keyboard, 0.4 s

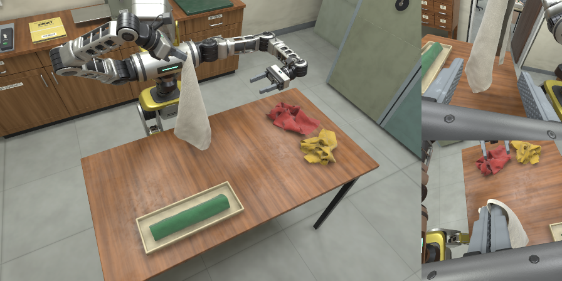R -87 497 794, 69 64 32, 42 0 -91, 2. L 200 696 897, -91 14 -39, -40 -1 92, 70. Base. Camera 1845, 0 76 65, 100 -1 0

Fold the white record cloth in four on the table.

R> x2 L> d1 f1 w1
